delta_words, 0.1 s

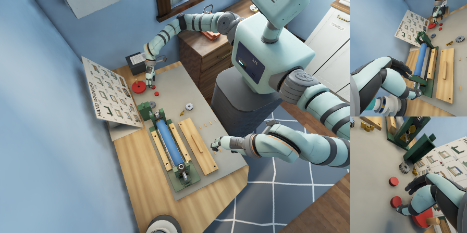R -191 816 658, 0 100 0, -33 0 -94, 38, tips 12 14 105, 18 64 105, 3 65 105. L 138 559 156, 0 100 0, 96 0 -27, 41, tips 13 -12 105, 18 -66 106, 3 -65 105. Base. Camera 875, -5 89 45, 100 6 0

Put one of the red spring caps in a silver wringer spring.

R left 2 down 10 away 2 tipaway 0 open 1t500500500i500500500m500500500 L right 0 tipaway 0 open 1t500500500i500499500m500500500 B500500500
